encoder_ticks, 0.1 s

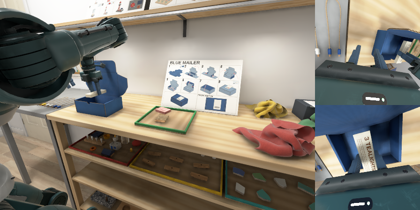R joints 105 -1 -109 78 102 -74 75, 479 67 112, 13 -1 -99, 0 -100 1, 38. L joints 103 66 -103 99 108 -68 31, 491 282 139, 17 -36 -92, -1 -93 37, 40. Torso joints 355. Base. Camera -132 -590 321, 86 39 -34, 40 -91 -3
3248,2038,811,2930,3209,1204,2902,38,3214,2795,881,3177,3278,1273,2406,40,355,0,0,2048

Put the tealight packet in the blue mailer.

3223,1968,821,2835,3207,1193,2883,30,3215,2795,882,3177,3278,1273,2406,40,355,0,0,2048
